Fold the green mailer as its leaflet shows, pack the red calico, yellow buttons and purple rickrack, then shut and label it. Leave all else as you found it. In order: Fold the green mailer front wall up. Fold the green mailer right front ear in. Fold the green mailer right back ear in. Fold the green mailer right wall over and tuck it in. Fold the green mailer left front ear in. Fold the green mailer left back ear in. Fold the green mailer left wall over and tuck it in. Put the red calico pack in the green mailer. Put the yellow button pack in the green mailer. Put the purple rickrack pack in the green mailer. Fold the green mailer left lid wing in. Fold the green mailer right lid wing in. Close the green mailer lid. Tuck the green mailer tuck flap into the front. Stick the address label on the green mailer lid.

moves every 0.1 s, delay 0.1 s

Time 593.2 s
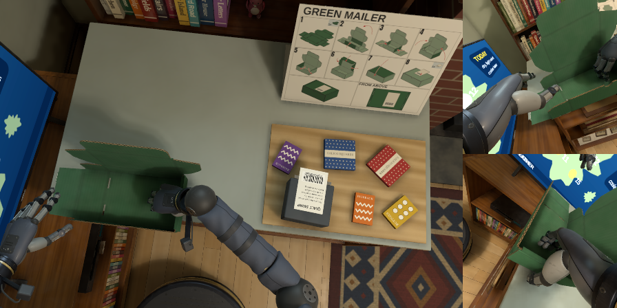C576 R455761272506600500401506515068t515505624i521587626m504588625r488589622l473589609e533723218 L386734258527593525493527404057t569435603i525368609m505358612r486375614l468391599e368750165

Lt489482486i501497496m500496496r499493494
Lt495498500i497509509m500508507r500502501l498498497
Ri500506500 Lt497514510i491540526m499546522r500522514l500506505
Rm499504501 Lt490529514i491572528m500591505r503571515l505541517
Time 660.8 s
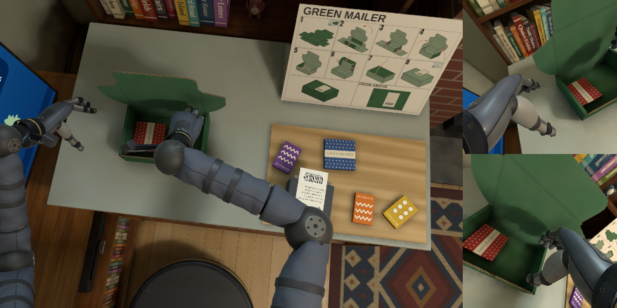C576 R464733317500600501510499599074t515504625i521592626m504593625r488594622l473594607e537687253 L398734323534594494482500402094t515508624i521402626m504398626r488397622l472400605e365731235

R555500492
R555500491499499500500
R554500489500497500500
R553501486500495500500
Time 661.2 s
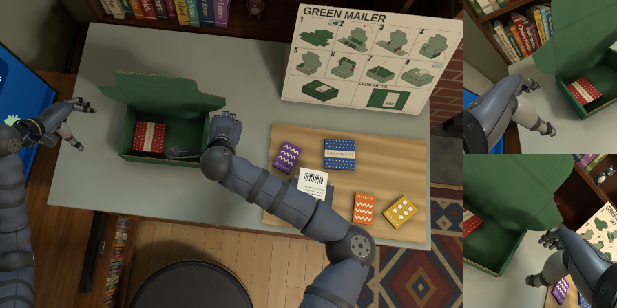C576 R491733314500600500509500600076t515501625i521593625m504593625r488593622l473594607e557688244 L398734323534594494482500402094t515508624i521402626m504398626r488397622l472400605e365731235

R552501484499493500500e542495464
R552500482499491500500e540492461
R551500481500491500500e537493458
R551501480500491500500e533494456
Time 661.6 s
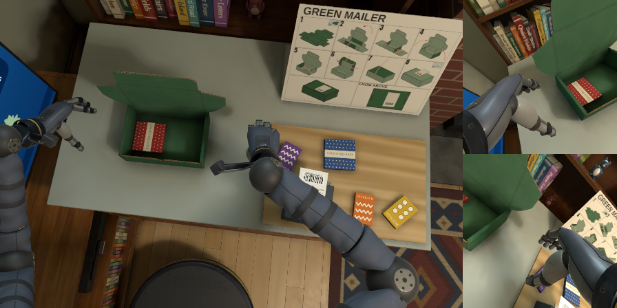C576 R513733307500600500499500600076t515501625i521593625m504593625r488593622l473594607e575686229 L399734323534594494482500402094t515508624i521402626m504398626r488397622l472400605e365731235

R551501481500491500500e528492457
R551501481500490500500
R551501481500490500500
R551501481499491500500
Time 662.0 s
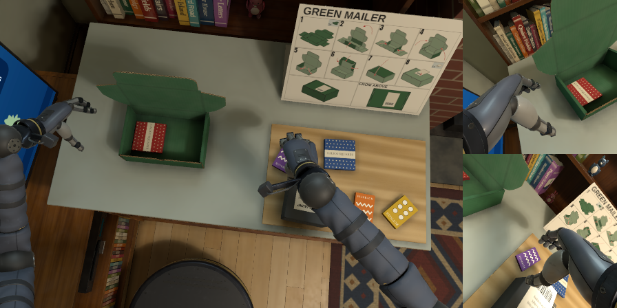C576 R535734299500600501485499599076t515501625i521593625m504593625r488593622l472594607e587683210 L399734323534594494482500402094t515508624i521402626m504398626r488397622l472400605e365731235

R551501481499491500500
R551501480500490500500
R551501480500490500500
R551500481500491500500
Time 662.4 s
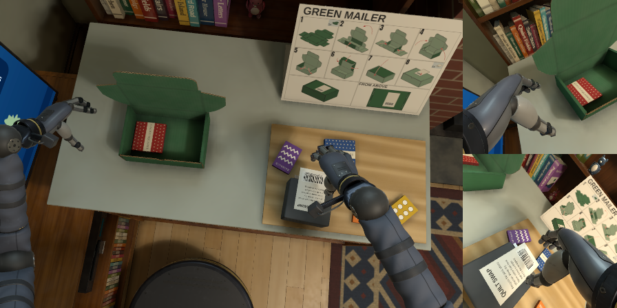C576 R557734290500600500472500596076t515501625i521593625m504593625r488593622l472594607e593680193 L399734323534594494482500402094t515508624i521402626m504398626r488397622l472400605e365731235

R551501481500491500500
R551501481500490500500
R550501481500490500500
R550501481500490500500
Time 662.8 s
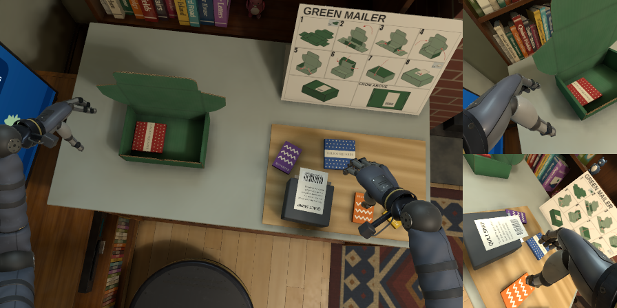C576 R579735282500600500459500591076t515501625i521593625m504593625r488593622l472594607e595678182 L399734323534594494482500402094t515508624i521402626m504398626r488397622l472400605e365731235

R551501481500490499500
R551501481500490499500
R547501482499491500500
R541501484499492500500
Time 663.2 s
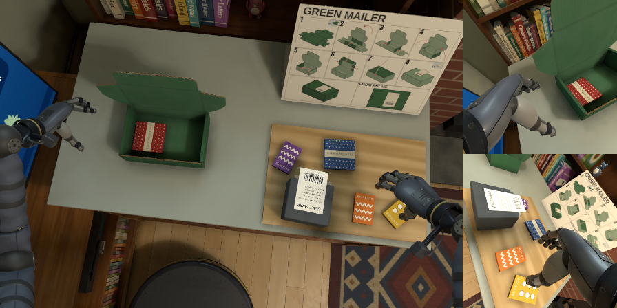C576 R600735274500600501446499584076t515501625i521593625m504593625r488593622l472594607e595677179 L399734323533594494482500402094t515508624i521402626m504398626r488397622l472400605e365731235

R528500489500494499500
R512500495
hold
R500500500
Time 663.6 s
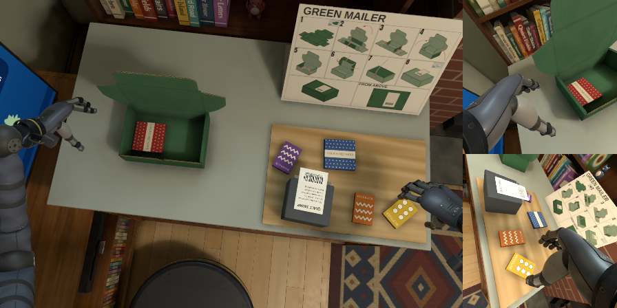C576 R613735269500600501439499579076t515501625i521593625m504593625r488593622l472594607e595678182 L399734323533594494482500402094t515508624i521402626m504398626r488397622l472400605e365731235

hold
hold
R501512500
R501524501e500503506
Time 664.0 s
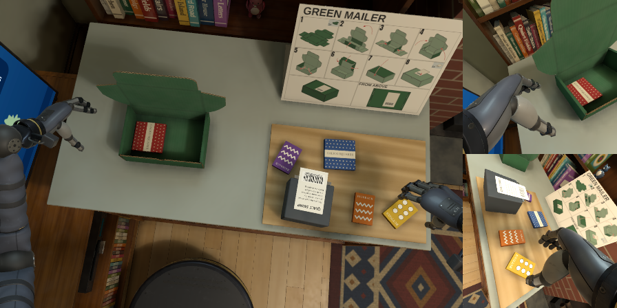C576 R613735269500600501439500579076t515501625i521593625m504593625r488593622l472594607e595679182 L399734323533594494482500402094t515508624i521402626m504398626r488397622l472400605e365731235

R501534501500499500500e499504509
R501535502e499509512
R501536500500499500500
R500533500
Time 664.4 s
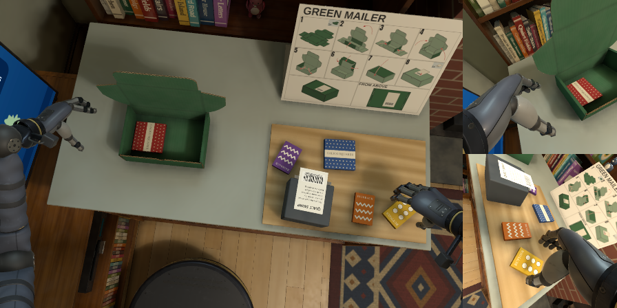C576 R613750269500600500438500579076t515501625i521593625m504593625r488593622l472594607e594681185 L399734323533594494482500402094t515508624i521402626m504398626r488397622l472400605e365731235

R500526500
R500518500
R500509499
R499503500
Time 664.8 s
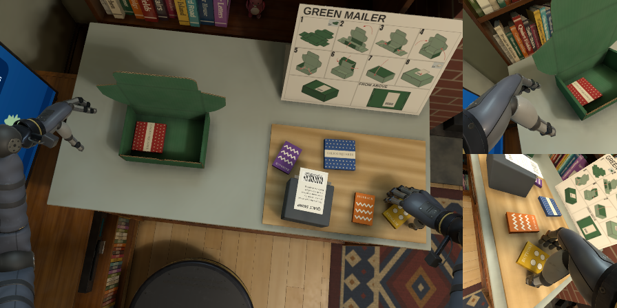C576 R613760269500600500438500579076t515501625i521593625m504593625r488593622l472594607e593685188 L399734323533594494482500402094t515508624i521402626m504398626r488397622l472400605e365731235

hold
hold
Rt500508500i500492500m500492500r500492500l500486502
Rt500511500i500488500m500488500r500488500l500482502
Rt500511500i500488500m500488500r500488500l500484501
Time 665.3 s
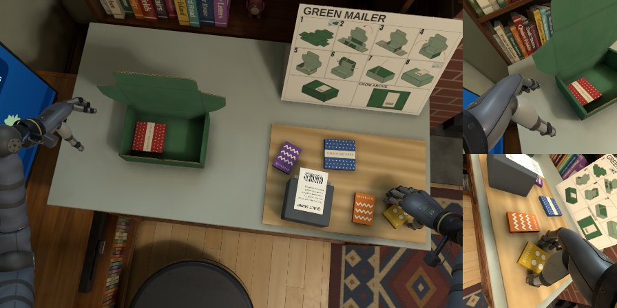C576 R613760269500600500438500579069t515504625i521589625m504589625r488589622l473587609e593686189 L399734323533594494482500402094t515508624i521402626m504398626r488397622l472400605e365731235

Rt500510500i500488500m500488500r500488500l500495500
Rt500510500i500490500m500490500r500490500l500497500
Rt500498500i500499500m500499500r500494500l500499500
Rt500506499i500499499r500499500l500499500
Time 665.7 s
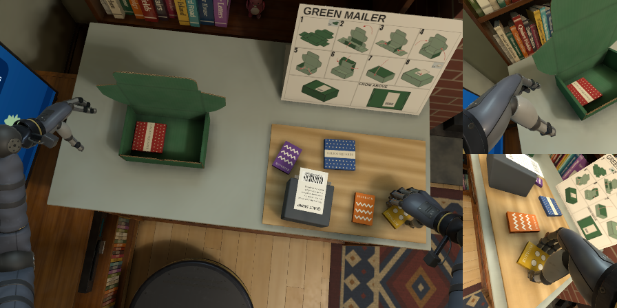C576 R613760269500600500438500579051t515511625i521577626m504577626r488576622l473576609e593686189 L399734323533594494482500402094t515508624i521402626m504398626r488397622l472400605e365731235

Rt500514498i500497499m500500499r500499500
Rt500520497i500493499m500496498
Rt500517498r500498499
Rt500518498i500489499m500493499r500497499l500497500
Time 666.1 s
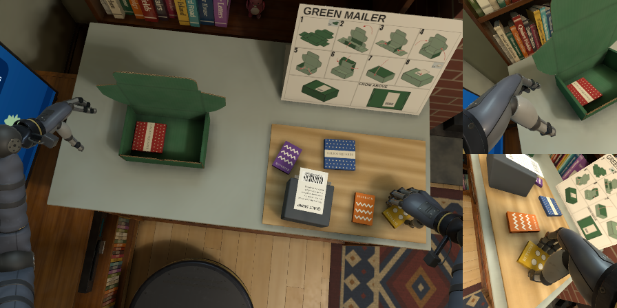C576 R613760269500600500438500579050t516513624i521579625m504578625r488577622l473576609e593686189 L399734323533594494482500402094t515508624i521402626m504398626r488397622l472400605e365731235

hold
Rr500498500
hold
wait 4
R500491500
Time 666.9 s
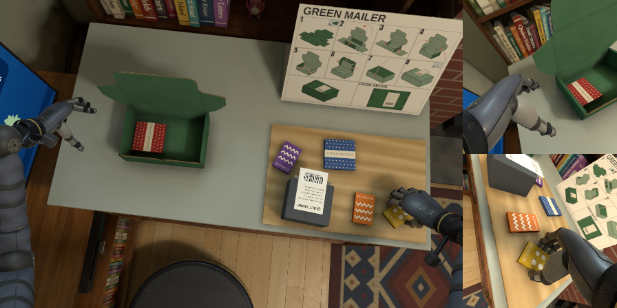C576 R613760269500600500438500579049t516513624i521578625m504577625r487577622l473573609e593686189 L399734323533594494482500402094t515508624i521402626m504398626r488397622l472400605e365731235

R500476500
R498460500t499519497
R495449501500501500500
R484451505500503500500
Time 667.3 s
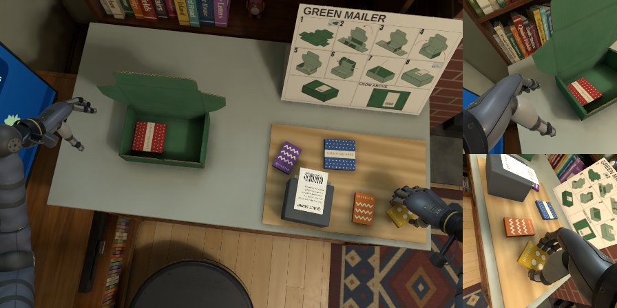C576 R613754269500600500438500579049t516513624i521578625m504577625r487577622l473573609e594682186 L399734323533594494482500402094t515508624i521402626m504398626r488397622l472400605e365731235

R469461511500506500500
R457476516499508501500
R450489519500509501500
R447498520500510500500
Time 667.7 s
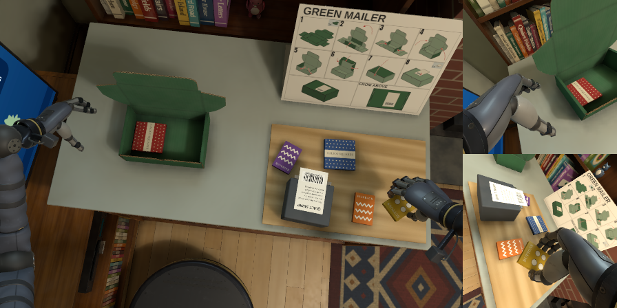C576 R604735273501600500443500582049t515513624i521578625m504578626r487577622l472573609e595677180 L399734323533594494482500402094t515508624i521402626m504398626r488397622l472400605e365731235

R446500520500510500500
R446500520500510501500e500500511
R446500519500511501500
R447499520501511500500
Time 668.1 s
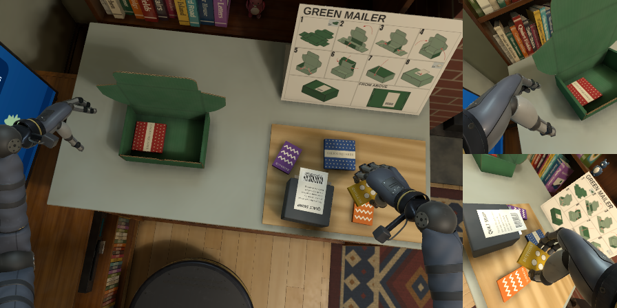C576 R582734281501600500455500589049t515513624i521578625m504578626r487577622l472573609e595678183 L399734323533594494482500402094t515508624i521402626m504398626r488397622l472400605e365731235

R446500519500510500500
R446500519500510501500
R447500520500510501500
R447500520500511500500
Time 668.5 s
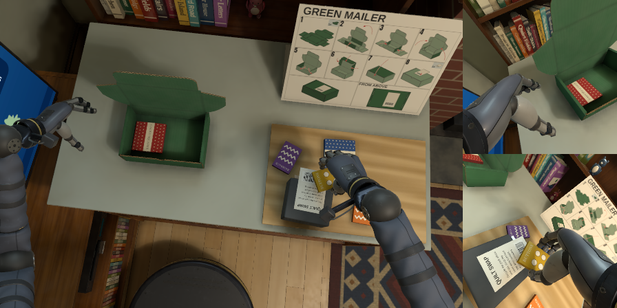C576 R559734289500600500469500595049t515513624i521578625m504578626r487577622l472573609e593680194 L399734323533594494482500402094t515508624i521402626m504398626r488397622l472400605e365731235

R446500520500511500500e484505543
R446500519501510500500e480507544
R447499519501510500500e476507545
R447500519500510500500
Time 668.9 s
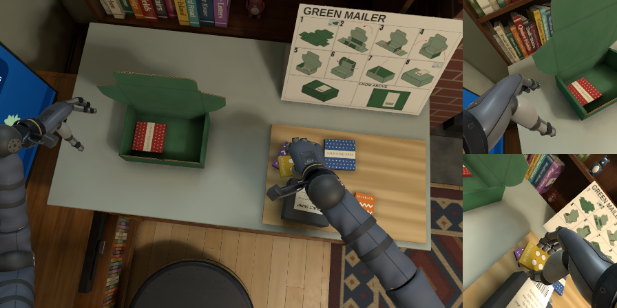C576 R533734299500600500486500599049t515513624i521578625m504578626r487577622l472573609e587683211 L399734323533594494482500402094t515508624i521402626m504398626r488397622l472400605e365731235

R447500520500511500500
R446500520500510500500
R446500518500509500500
R446500515500507500500e457503538
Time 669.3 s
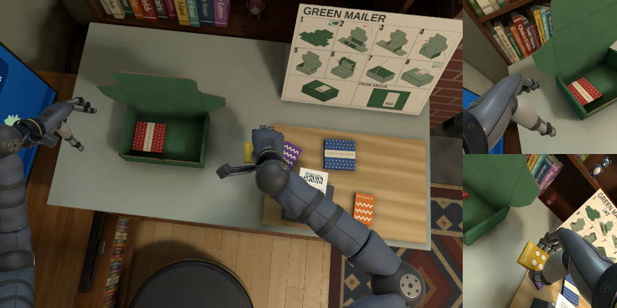C576 R510734308500600500501500600049t515513624i521578625m504578626r487577622l472573609e573687231 L399734323533594494482500402094t515508624i521402626m504398626r488397622l472400605e365731235

R445500512501505500500e456500534
R444501509501503500500
R444501506500502500500
R444502505t501518498i499490499r501497499
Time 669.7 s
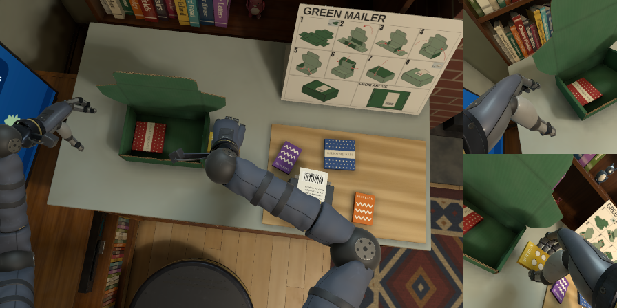C576 R487734313500600500509500600049t515513624i521578625m504578626r487577622l472573609e554688246 L399734323533594494482500402094t515508624i521402626m504398626r488397622l472400605e365731235

R444503505e452501519
R450507507e454501515
R459511511
R473512510
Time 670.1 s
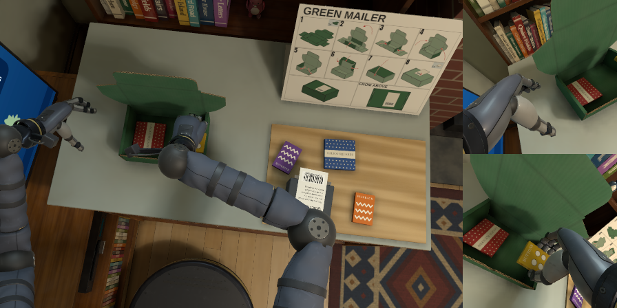C576 R464736316500600500510500599049t515513625i521578626m504577626r488576621l472573609e534689254 L398734323533594494482500402094t515508624i521402626m504398626r488397622l472400605e365731235

R489506505
R499501501
hold
hold
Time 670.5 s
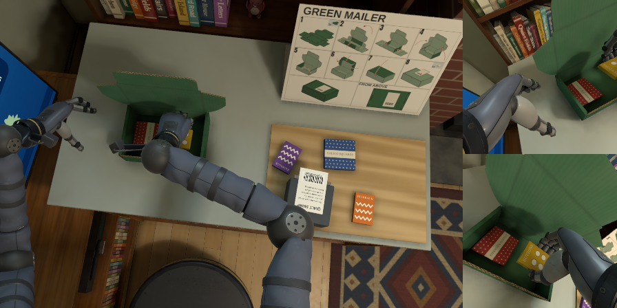C576 R457739319500600500510500599049t515513625i520578626m504577626r488576621l472573609e526690255 L398734323533594494482500402094t515508624i521402626m504398626r488397622l472400605e365731235

hold
R500512501
R501524502
R501532501
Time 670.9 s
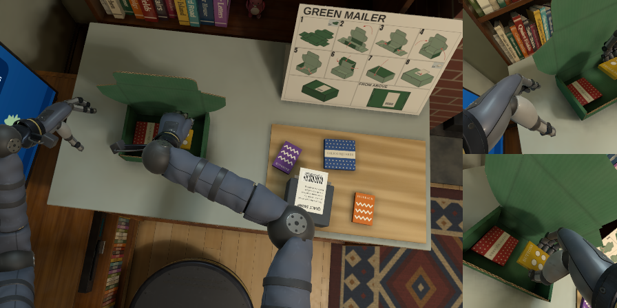C576 R457739319500600500510500599049t515513625i520578626m504577626r488576621l472573609e526691255 L398734323533594494482500402094t515508624i521402626m504398626r488397622l472400605e365731235

R500532501
R500531500e496512497
R500526499
R500520500
